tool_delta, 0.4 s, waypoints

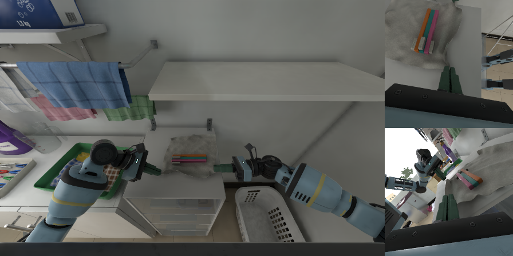R 99 480 273, -99 11 4, 9 47 88, 1. L -142 486 260, 66 75 7, -3 12 -99, 1. Base. Head 0 43. Camera 1399, 0 68 73, 100 0 0

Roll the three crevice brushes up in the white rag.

R493489497500500477499 L502511501503502502499 B500500500 E499500
